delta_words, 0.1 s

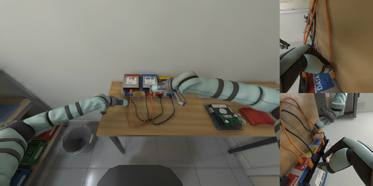R 85 381 361, 0 80 60, -100 -4 6, 6, tips 13 26 105, 13 52 105, 6 37 62. L -87 514 386, 17 67 72, -98 3 21, 0, tips 12 -34 106, 14 -46 106, 5 -37 57. Base. Head 0 40. Camera 1349, 0 74 67, 100 0 0

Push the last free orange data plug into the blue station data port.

R right 0 close 1t500500500i500500500m500500500 L right 4 up 9 near 5 ccw 3 tipleft 1t501491498i501507498m500500500 B500500500
